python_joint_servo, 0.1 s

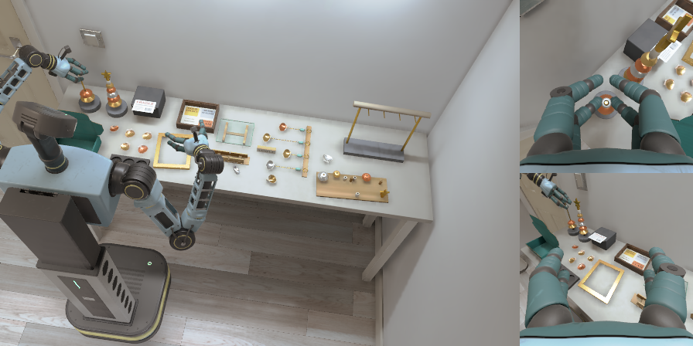R joints -16 23 69 144 -76 93 -116, 332 -330 273, 76 56 -34, 59 -81 0, 112, tips 19 -66 131, 19 66 131, -19 66 131, -19 -66 131. L joints 61 44 -44 90 78 -73 75, 616 168 195, 44 -50 -74, -75 -66 0, 7, tips 19 12 131, 19 -12 131, -19 -12 131, -19 13 131. Torso joints 693. Base. Camera -640 -634 1608, 53 1 -85, 12 -99 6
right.servo_j([-0.275, 0.395, 1.196, 2.507, -1.329, 1.616, -2.024])
right.gripper.move(0.112)
right.move_thumb(0.019, -0.066, 0.131)
right.move_index(0.019, 0.066, 0.131)
right.move_middle(-0.019, 0.066, 0.131)
right.move_ring(-0.019, -0.066, 0.131)
left.servo_j([1.070, 0.764, -0.766, 1.568, 1.370, -1.272, 1.313])
left.gripper.move(0.007)
left.move_thumb(0.019, 0.012, 0.131)
left.move_index(0.019, -0.012, 0.131)
left.move_middle(-0.019, -0.012, 0.131)
left.move_ring(-0.019, 0.013, 0.131)
torso.move(0.693)
base.move(0.000, 0.000, 0.000)

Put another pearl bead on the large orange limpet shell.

right.servo_j([-0.277, 0.391, 1.195, 2.508, -1.331, 1.616, -2.028])
left.servo_j([1.002, 0.780, -0.794, 1.574, 1.355, -1.190, 1.289])
left.move_middle(-0.019, 0.002, 0.125)
left.move_ring(-0.019, -0.002, 0.124)
torso.move(0.694)
